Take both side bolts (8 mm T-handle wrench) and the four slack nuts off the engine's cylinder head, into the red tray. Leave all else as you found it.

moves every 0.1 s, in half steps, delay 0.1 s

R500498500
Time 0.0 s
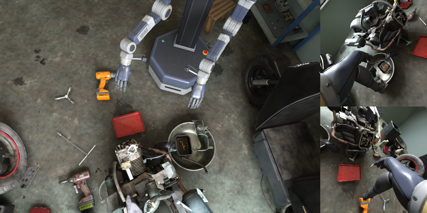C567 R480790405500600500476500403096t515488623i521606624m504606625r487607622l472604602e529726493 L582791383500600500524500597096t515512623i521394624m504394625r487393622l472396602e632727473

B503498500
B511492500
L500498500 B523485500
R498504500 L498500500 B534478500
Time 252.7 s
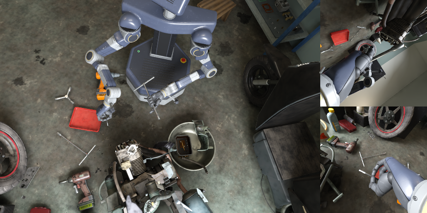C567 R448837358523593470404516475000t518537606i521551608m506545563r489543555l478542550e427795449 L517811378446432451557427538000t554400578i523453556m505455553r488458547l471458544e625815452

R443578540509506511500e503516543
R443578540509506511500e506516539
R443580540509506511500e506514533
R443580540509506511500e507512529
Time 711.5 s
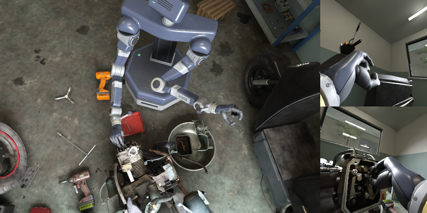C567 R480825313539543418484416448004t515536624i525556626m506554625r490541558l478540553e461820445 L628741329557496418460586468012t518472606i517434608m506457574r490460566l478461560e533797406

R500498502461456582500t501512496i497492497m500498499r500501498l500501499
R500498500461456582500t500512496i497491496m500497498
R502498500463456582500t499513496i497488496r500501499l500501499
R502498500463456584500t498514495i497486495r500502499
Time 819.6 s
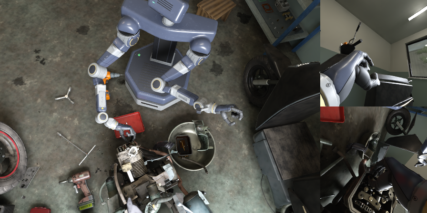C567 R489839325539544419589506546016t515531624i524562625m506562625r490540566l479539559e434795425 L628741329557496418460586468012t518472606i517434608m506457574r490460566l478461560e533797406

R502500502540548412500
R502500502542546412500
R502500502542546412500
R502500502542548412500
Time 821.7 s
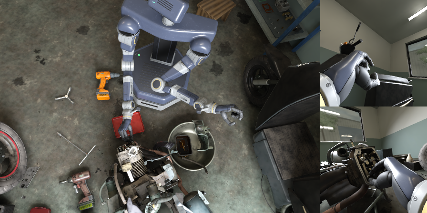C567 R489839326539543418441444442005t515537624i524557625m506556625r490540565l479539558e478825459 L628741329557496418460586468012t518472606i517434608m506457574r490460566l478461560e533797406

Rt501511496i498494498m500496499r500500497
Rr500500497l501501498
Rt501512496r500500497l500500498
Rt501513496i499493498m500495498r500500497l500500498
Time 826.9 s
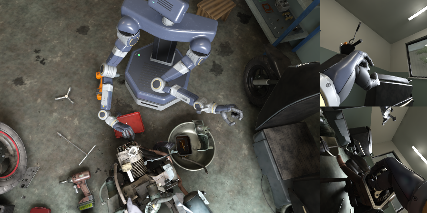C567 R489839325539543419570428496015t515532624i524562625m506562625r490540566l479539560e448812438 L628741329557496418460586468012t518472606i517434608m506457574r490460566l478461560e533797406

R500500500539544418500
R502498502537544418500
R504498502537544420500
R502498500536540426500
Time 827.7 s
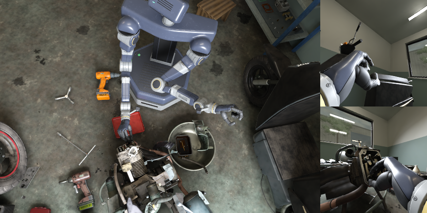C567 R490839326539543418454432443015t515532624i524562625m506562625r490540566l479539560e475825457 L628741329557496418460586468012t518472606i517434608m506457574r490460566l478461560e533797406

R502498502513512475500t500504500i500496500m500495500
hold
R498498500500502498500t500504500i500495500m500501500
Rt500503501i500501500
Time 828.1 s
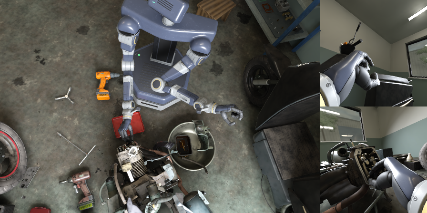C567 R490839326539543419441444442009t515535624i524559625m506559626r490540566l479539560e479825459 L628741329557496418460586468012t518472606i517434608m506457574r490460566l478461560e533797406

Rt500503501m500502500
Rt500500499i500498500m500499500
Rt500504498i499494499m500496499r500500499l500500499
Rt500505497i499493498r500500497l500500497
Rt500506498m500496498
Rt501507498r500500497l501500497
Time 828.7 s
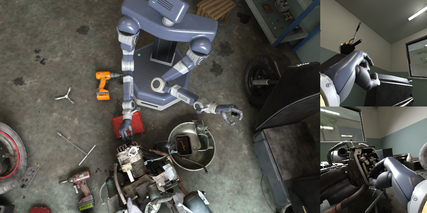C567 R490839326539543419441444442006t515537624i524557625m506559625r491540564l479539558e479825459 L628741329557496418460586468012t518472606i517434608m506457574r490460566l478461560e533797406

Rt501508498r499500497
Rt501509497i499495499m500497499l500501498
Rt501510497m499496499r500500497l500500498
Ri499494498l500500498
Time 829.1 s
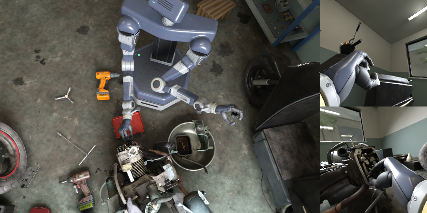C567 R490839326539543419441444442005t515538624i524557625m507559624r490540561l479540555e479825459 L628741329557496418460586468012t518472606i517434608m506457574r490460566l478461560e533797406

R500498500498498504500t501511497r500501497l500501498
R500498498492492515500t501512496i498494498m500497499l500501498
R498498498487486529500t501511496
R500498498484482534500t500512496r500501499l500501499
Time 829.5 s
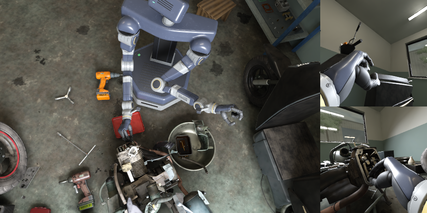C567 R490839326539543419448438442004t516538624i524556625m506557624r490541558l478540552e478825459 L628741329557496418460586468012t518472606i517434608m506457574r490460566l478461560e533797406

R500498500482482534500t500514495i499493497r500501499l500501499
R498498498479478542500t500516494i498492497m500496499l500501499
R498498498471468561500i498492497m500496498r499501499
R500498498463458576500
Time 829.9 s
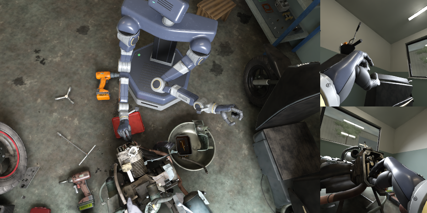C567 R490839326538543418479418447003t516538624i523556625m506556624r490542557l478542551e473824456 L628741329557496418460586468012t518472606i517434608m506457574r490460566l478461560e533797406

R500498498461456582500r500501499e420474445
R500498498461456582500
R500498498461454584500
R500498498461454584500
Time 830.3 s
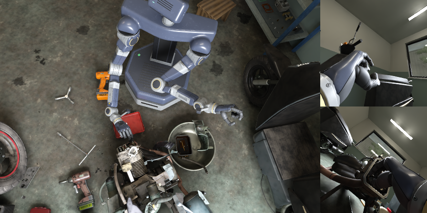C567 R489839326539543418545414476003t515538624i523556625m505557624r490543556l478542551e458819446 L628741329557496418460586468012t518472606i517434608m506457574r490460566l478461560e533797406

R500498498461456584500
R502498498461456584500
R502496498461456584500
R502498498461454582500
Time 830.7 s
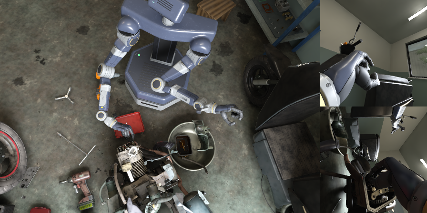C567 R489839326539543418588457519003t515538624i523556625m505557624r490543556l478542551e444809435 L628741329557496418460586468012t518472606i517434608m506457574r490460566l478461560e533797406

R504498498461454582500
R504498498461456584500
R504498498461456584500
R504498500461456584500
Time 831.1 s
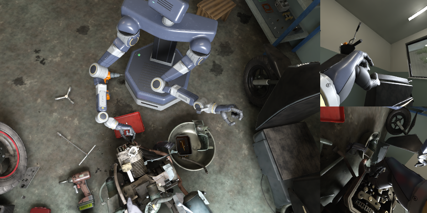C567 R489838325539543418582524552003t514539624i523555625m505558624r490543556l478542551e435797426 L628741329557496418460586468012t518472606i517434608m506457574r490460566l478461560e533797406

R506498501461454582500
R506498501461454582500
R506500501461456582500t503515494m500493497
R506500501461456582500
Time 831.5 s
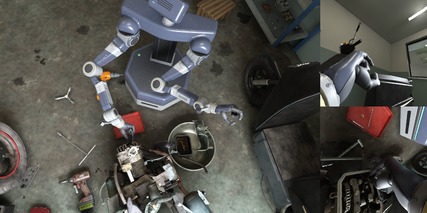C567 R489838325539543418530578555003t513539624i523555625m505558624r490543556l478542551e430784420 L628741329557496418460586468012t518472606i517434608m506457574r490460566l478461560e533797406

R506500501461456582500e507442458
R504500500468464571500
R504500500482480538500
R504500500
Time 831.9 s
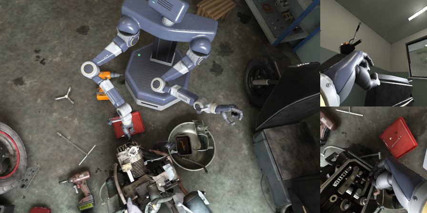C567 R489838325539543419470589533003t514538624i523555625m505557624r490543556l478542551e429771412 L628741329557496418460586468012t518472606i517434608m506457574r490460566l478461560e533797406

hold
hold
R502500502
R502498504
R501498506
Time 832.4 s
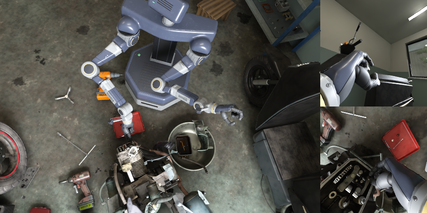C567 R489838325539543418468589532003t514538624i523555625m505557624r490543556l478542551e430771411 L628741329557496418460586468012t518472606i517434608m506457574r490460566l478461560e533797406

hold
R502500504
Rt501509497i499495498m501496498
hold
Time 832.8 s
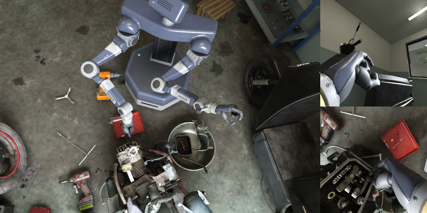C567 R489838326539543419469589532003t514539623i523555625m505558625r490543556l478542551e429771412 L628741329557496418460586468012t518472606i517434608m506457574r490460566l478461560e533797406

Rt502509497
R500498500t503510497
hold
hold
